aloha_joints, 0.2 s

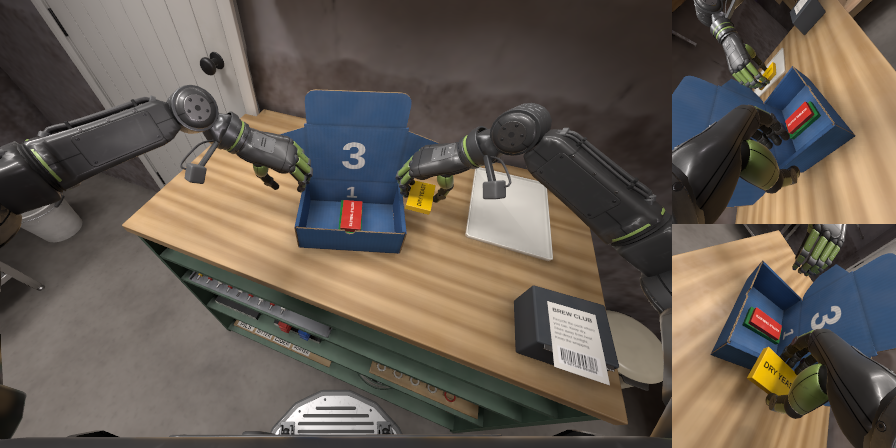R joints 58 48 -51 98 82 -69 -36, 525 -185 122, 19 -6 -98, 31 95 0, 47, tips 16 14 124, 21 76 125, 4 77 125, -12 71 122, -27 74 109. L joints 84 42 -87 87 114 -54 -65, 535 102 140, 24 -11 -97, 9 99 -9, 40, tips 14 -19 124, 21 -74 125, 4 -74 125, -13 -75 122, -27 -77 109. Torso joints 457. Base. Head 0 52. Camera 100 -1 559, 62 0 -79, 0 -100 0
[1.470, 0.738, -1.517, 1.520, 1.998, -0.940, -1.128, 0.41, 0.014, -0.019, 0.124, 0.021, -0.074, 0.125, 0.004, -0.074, 0.125, -0.013, -0.075, 0.122, -0.027, -0.077, 0.109, 1.010, 0.835, -0.894, 1.705, 1.424, -1.199, -0.633, 0.49, 0.016, 0.014, 0.124, 0.021, 0.076, 0.125, 0.004, 0.077, 0.125, -0.012, 0.071, 0.122, -0.027, 0.074, 0.109, 0.457, 0.000, 0.000, 0.000, -0.001, 0.902]

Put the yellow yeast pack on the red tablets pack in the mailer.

[1.470, 0.739, -1.517, 1.523, 1.998, -0.939, -1.127, 0.41, 0.015, -0.019, 0.124, 0.021, -0.074, 0.125, 0.004, -0.074, 0.125, -0.013, -0.075, 0.122, -0.027, -0.077, 0.109, 1.059, 0.694, -0.929, 1.629, 1.433, -1.241, -0.712, 0.34, 0.016, 0.026, 0.122, 0.021, 0.069, 0.124, 0.004, 0.074, 0.125, -0.012, 0.070, 0.122, -0.027, 0.073, 0.109, 0.457, 0.000, 0.000, 0.000, 0.000, 0.900]
